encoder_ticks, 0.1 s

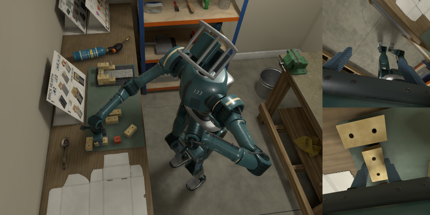R joints 61 15 -51 48 48 -91 49, 604 -194 37, 0 -1 -100, -45 -89 1, 38. L joints 123 66 -91 114 115 -111 52, 353 297 377, 0 0 -100, 0 -100 0, 110. Torso joints 474. Base. Camera 777 664 1478, -35 -48 -80, -83 56 2
2739,2216,1472,2592,2599,1008,2607,38,3450,2801,1018,3341,3362,781,2642,110,474,0,0,2048

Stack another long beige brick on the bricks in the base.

2741,2218,1473,2600,2601,1000,2609,28,3450,2802,1018,3341,3362,782,2642,110,474,0,0,2048
